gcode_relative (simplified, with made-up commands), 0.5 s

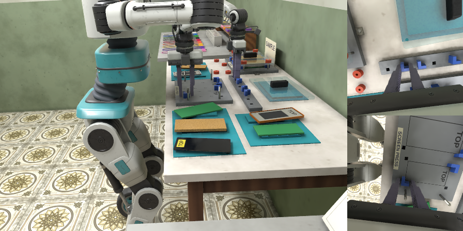R 281 -76 34, 0 1 -100, 100 1 0, 32. L 517 129 32, 0 0 -100, 1 -100 0, 23. Base. Camera 247 -1225 437, -2 92 -40, 100 0 -5

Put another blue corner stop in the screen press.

T1 G91 G1 X25.5 Y-5.0 Z63.0 A-0.3 B-0.1 C-9.9 S38.5
T2 G91 G1 X-26.6 Y2.3 Z70.3 A0.0 B0.0 C0.0 S17.6
